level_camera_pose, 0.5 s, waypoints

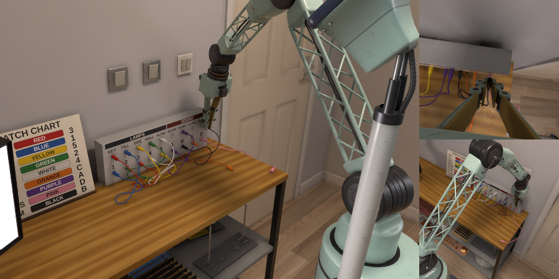R 15 712 1675, -15 98 15, 71 0 71, 12. Camera 849, 2 43 90, 100 -4 0
R504678669485598515571500571012

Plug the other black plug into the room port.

R501678671485598515571500571001
